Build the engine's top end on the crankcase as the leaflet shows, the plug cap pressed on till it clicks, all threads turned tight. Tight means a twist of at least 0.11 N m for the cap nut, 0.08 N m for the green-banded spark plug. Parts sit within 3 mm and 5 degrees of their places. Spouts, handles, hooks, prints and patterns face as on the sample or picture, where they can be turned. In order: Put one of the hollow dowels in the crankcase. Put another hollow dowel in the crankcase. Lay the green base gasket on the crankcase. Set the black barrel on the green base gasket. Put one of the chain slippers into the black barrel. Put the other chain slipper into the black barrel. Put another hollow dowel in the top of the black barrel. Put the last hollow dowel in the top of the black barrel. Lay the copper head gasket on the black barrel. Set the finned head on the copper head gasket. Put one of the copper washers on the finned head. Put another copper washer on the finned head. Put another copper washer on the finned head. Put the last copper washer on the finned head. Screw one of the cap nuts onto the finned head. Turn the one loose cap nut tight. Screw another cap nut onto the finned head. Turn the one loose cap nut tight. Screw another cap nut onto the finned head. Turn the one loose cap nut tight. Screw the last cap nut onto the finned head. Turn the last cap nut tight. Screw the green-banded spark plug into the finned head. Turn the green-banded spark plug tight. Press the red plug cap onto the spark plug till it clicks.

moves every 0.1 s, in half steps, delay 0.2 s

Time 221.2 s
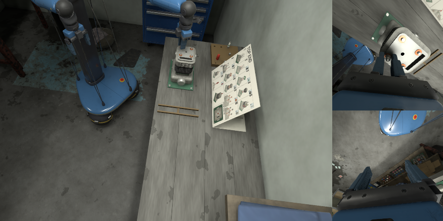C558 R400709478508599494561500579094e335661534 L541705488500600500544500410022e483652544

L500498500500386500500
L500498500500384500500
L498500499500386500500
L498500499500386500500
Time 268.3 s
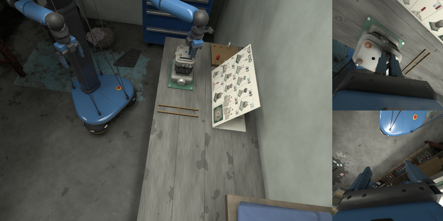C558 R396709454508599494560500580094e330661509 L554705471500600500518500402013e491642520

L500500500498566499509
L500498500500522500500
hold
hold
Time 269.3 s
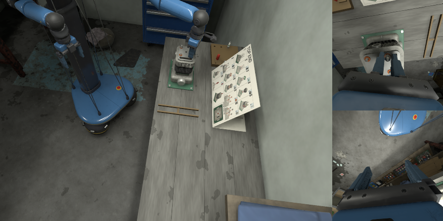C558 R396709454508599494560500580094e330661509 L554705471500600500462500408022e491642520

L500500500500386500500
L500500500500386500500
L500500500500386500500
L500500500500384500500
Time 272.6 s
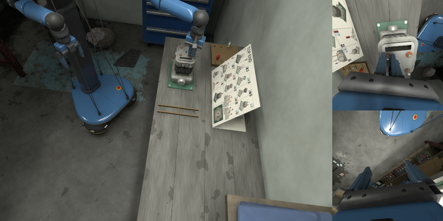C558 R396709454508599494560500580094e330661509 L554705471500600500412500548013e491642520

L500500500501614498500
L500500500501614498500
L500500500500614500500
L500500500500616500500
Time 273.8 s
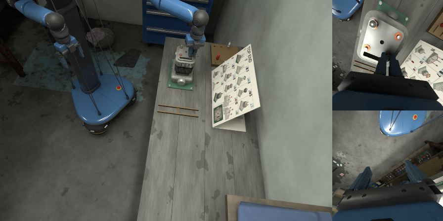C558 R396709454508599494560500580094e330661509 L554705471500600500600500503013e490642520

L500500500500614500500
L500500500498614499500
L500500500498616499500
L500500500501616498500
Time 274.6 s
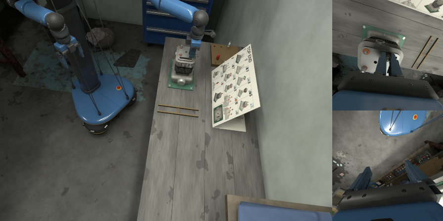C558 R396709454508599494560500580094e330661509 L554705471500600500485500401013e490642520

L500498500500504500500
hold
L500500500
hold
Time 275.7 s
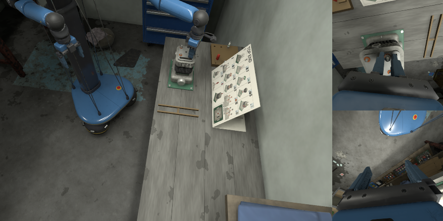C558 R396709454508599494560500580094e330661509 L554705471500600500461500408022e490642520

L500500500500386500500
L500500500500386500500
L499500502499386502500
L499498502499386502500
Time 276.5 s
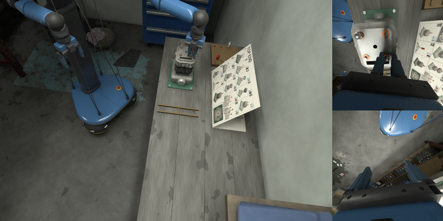C558 R396709454508599494560500580094e330661509 L554705471500600499597499476022e490642520

L500498500499386502500
L500498500500386500500
L500500500500386500500
L500500500499386502500
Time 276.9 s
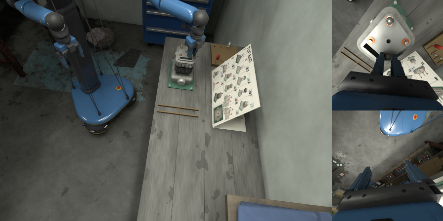C558 R396709454508599494560500580094e330661509 L554705471500600499580500559022e490642520

L500500500499386502500
L500500500500384500500
L499500502500386500500
L499498502500386500500
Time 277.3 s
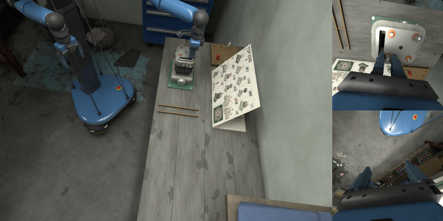C558 R396709454508599494560500580094e330661509 L554705471500600499506501600022e490642520

L500498500499386502500
L500500500499386502500
L500500500500386500500
L500500500500384500500
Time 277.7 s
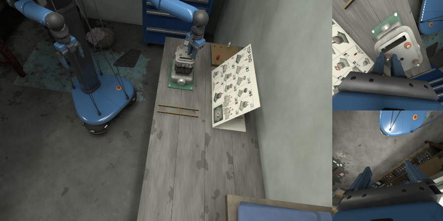C558 R396709454508599494560500580094e330661509 L554705471500600499428500569022e490642520

L500500500500392500478
L500500500500434500500
L500498500500478500500
hold
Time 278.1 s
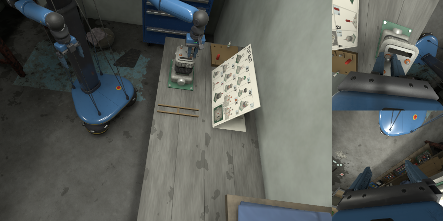C558 R396709454508599494560500580094e330661509 L554705471500600500400500496022e490642520

hold
hold
L500500500500508500500
L500500500500548500500
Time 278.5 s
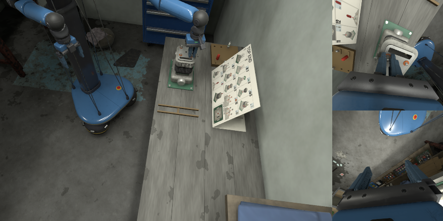C558 R396709454508599494560500580094e330661509 L554705471500600500400500492013e490642520

L500500500500592500500
L500500500500610500500
L500500500500614500500
L500500500500616500500
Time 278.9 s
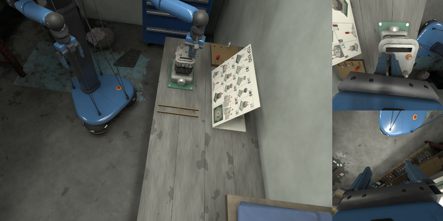C558 R396709454508599494560500580094e330661509 L554705471500600500407500538013e491642520

L500500500500614500500
L502500501498614499500
L502500501498614499500
L500500500501614498500
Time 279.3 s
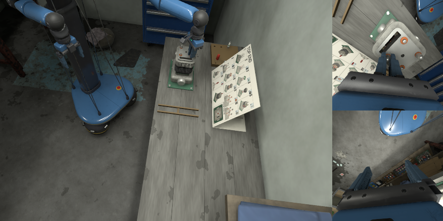C558 R396709454508599494560500580094e330661509 L554705471500600500469500595013e491642520

L501500498501616498500
L501500498500616500500
L501500498500614500500
L501500498500614500500
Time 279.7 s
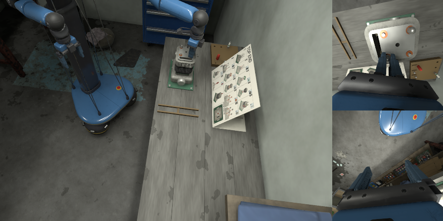C558 R396709454508599494560500580094e330661509 L554705471500600500553500585013e490642520

L501500498500614500500
L501500498498614499500
L501500498498616499500
L501500498501616498500
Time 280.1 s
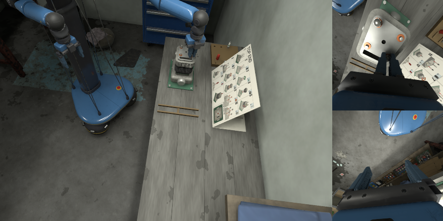C558 R396709454508599494560500580094e330661509 L554705471500600500599500514013e491642520

L501500498499614497500
L501500498498614499500
L500500500500614500500
L500500500498616499500
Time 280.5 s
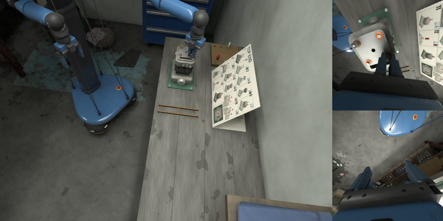C558 R396709454508599494560500580094e330661509 L554705471500600500574500433013e491642520

L500500500498616499500
L500500500501616498500
L500500500501608498500
L500500500498570499500
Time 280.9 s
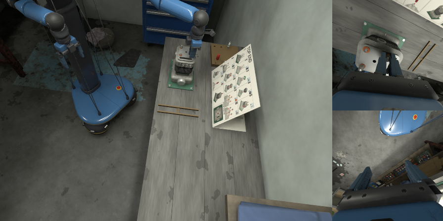C558 R396709454508599494560500580094e330661509 L554705471500600500497500400013e491642520

hold
L500500500500506500500
hold
L500500500500502500510
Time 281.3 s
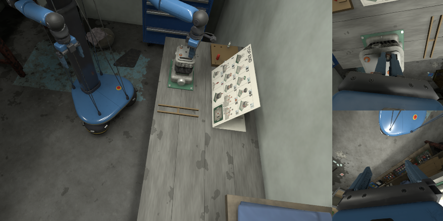C558 R396709454508599494560500580094e330661509 L554705471500600499458500409015e490642520

L500498500500500500507
hold
hold
hold
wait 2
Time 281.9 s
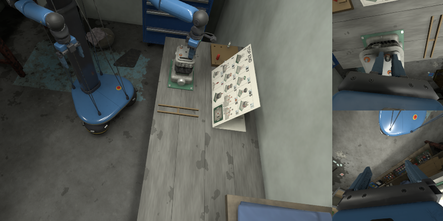C558 R396709454508599494560500580094e330661509 L554705471500600500457500410024e490642520

hold
L499476502
L498456504500494500500
L496460516500474500500
L494474533501454498500
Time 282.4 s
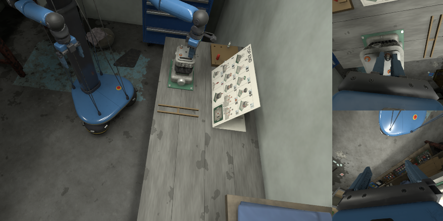C558 R396709454508599494560500580094e330661509 L554703471500600499457500410022e490642520

L492486545501444498500
L490494549501442498500
L488500552503440499500
L485504553503438499500
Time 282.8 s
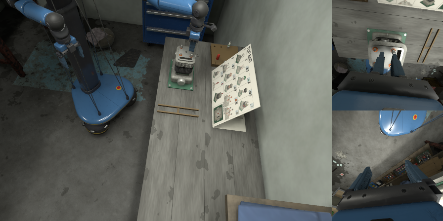C558 R396709454508599494560500580094e330661509 L553697477502600500486500401022e488648524

L481508553503438499500
L479512552504440500500
L474516549504440502500
L470518547502440501500
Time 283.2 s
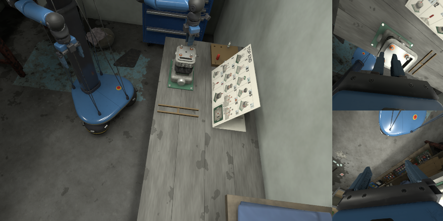C558 R396709454508599494560500580094e330661509 L550697489502600502533501405022e483655531

L469522545504440500500
L468524539504440500500
L465526536504440500500
L462528532504438500500
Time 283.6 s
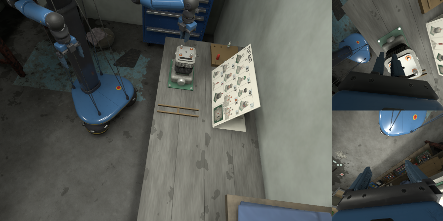C558 R396709454508599494560500580094e330661509 L544701500500600505571504430022e477661537

L460530528502438501500
L459532526502440501500
L461534522500440500500
L462538520498440499500
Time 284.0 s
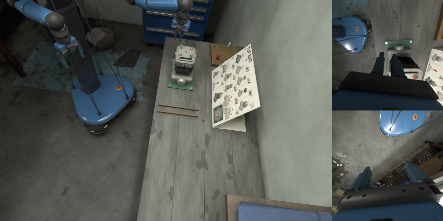C558 R396709454508599494560500580094e330661509 L536708507497600507595505470022e469666542

L465540520496440495500
L468538517495442493500
L475532514495454493500
L484524509494468494500
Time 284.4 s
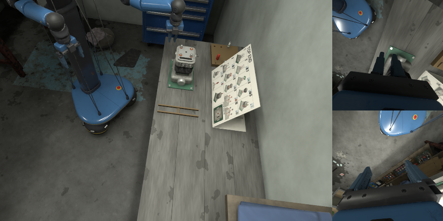C558 R396709454508599494560500580094e330661509 L527716512496600504599503516022e461671548

L493514505497482496500
hold
hold
hold
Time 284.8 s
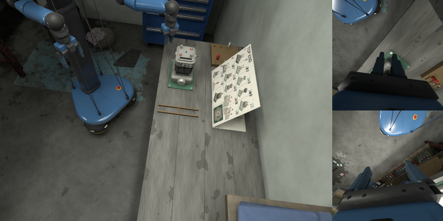C558 R396709454508599494560500580094e330661509 L523722514500600500591500541022e454673552

B501501500
B505503500
B510506500
B516509499
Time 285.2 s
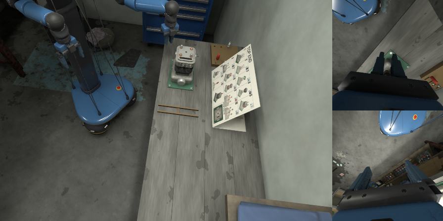C558 R396709454508599494560500580094e331661509 L524722514500600500591500541022e454673552

B522512499
B527515499
B531518500
B534520499
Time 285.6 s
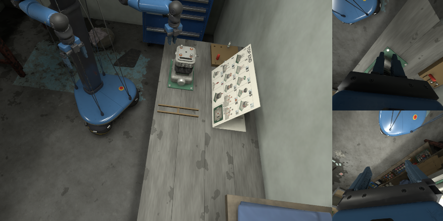C558 R403709454508599494560500580094e338660508 L530721513500600500591500541022e461673551

B536521499
B538522499
B539523499
L500500500 B540523499
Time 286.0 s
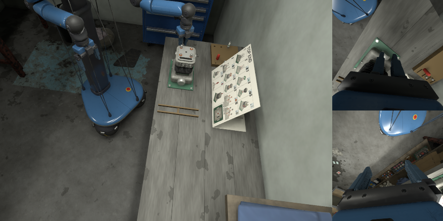C558 R420709451508599494561500580094e355661506 L548722511500600500591500540022e478673548

B540523499
B540523499
B538522498
B535520499
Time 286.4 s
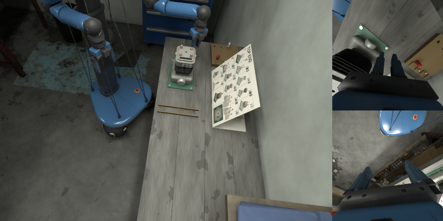C558 R440709449508599494561500579094e375661504 L568722508500600500592500540022e499673546

B531518499
B527516499
B523513499
B518510500
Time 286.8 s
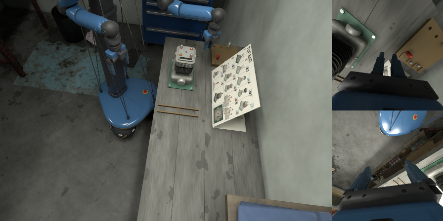C558 R459709446508600494561500579094e393661502 L587722505500600500592500540022e517673543

B513508500
B508505500
hold
hold
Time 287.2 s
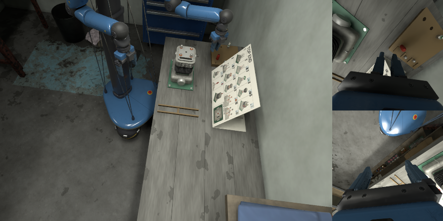C558 R468710445508600494561500579094e403661500 L596722503500600500592500540022e526673542

hold
hold
hold
hold
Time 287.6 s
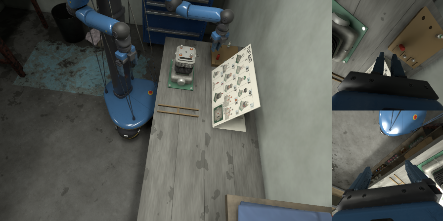C558 R468709445508599494561500579094e403661500 L596721503500600500592500540022e527673542

hold
hold
hold
hold
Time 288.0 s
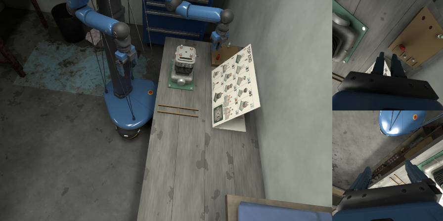C558 R468709445508599494561500579094e404661500 L597722503500600500592500540022e527673542

L511506501500482500500
L527516501500464500500
L538524502500450500500
L543528500500442500500
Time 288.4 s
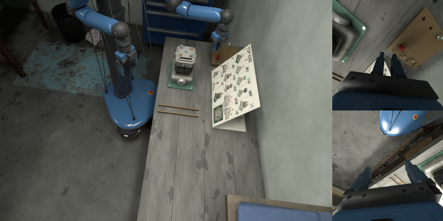C558 R468709445508599494561500579094e404661500 L598722503500600500589500545022e528673541

L545528501500438500500
L544528503500436500500
L544528503500436500500
L545526501501438498500
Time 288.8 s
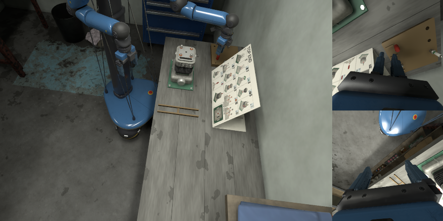C558 R468709445508599494561500579094e404661500 L607728503500600500563500578022e535671539

L545526501499438497500
L544526503498440499500
L535522503500450500500
L525516500500462500500
